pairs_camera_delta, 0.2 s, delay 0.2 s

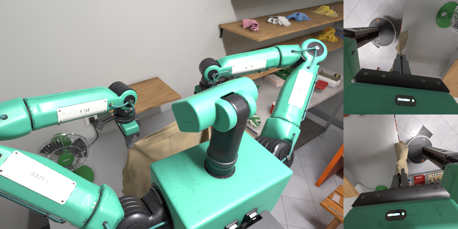R 141 -1 931, -1 79 61, 51 52 -68, 3. L -154 107 785, -1 79 61, -52 -53 67, 3. Base. Camera 1974, 1 -79 -61

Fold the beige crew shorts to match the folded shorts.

R: position x=+21 y=+21 z=-26 rotation rx=-0.4 ry=-0.5 rz=-0.7 grip=-3 | L: position x=+21 y=+25 z=-29 rotation rx=-0.1 ry=-0.9 rz=-0.6 grip=-2
